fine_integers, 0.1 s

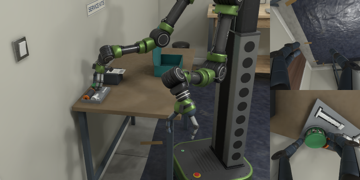R 721 -158 847, 30 6 -95, -17 99 1, 63, tips 0 -41 145, 12 40 147, -12 40 147. L 421 550 894, 18 13 -98, -70 71 -3, 79, tips 0 48 146, 12 -48 147, -12 -48 147. Base. Camera 788 1547 1596, -16 -89 -43, -98 20 -4
72071,-15829,84652,-2353,28213,484,6339,0,-4076,14529,1151,3984,14671,-1152,3964,14656,42112,54986,89390,-11100,27068,782,7937,0,4848,14556,1152,-4830,14651,-1151,-4769,14657,0,0,0

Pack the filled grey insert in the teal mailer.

72062,-15828,86516,-2353,28212,487,6522,0,-4290,14530,1151,4197,14672,-1152,4183,14658,42127,54979,89389,-11100,27068,780,7966,0,4875,14555,1151,-4793,14652,-1152,-4846,14653,0,0,1
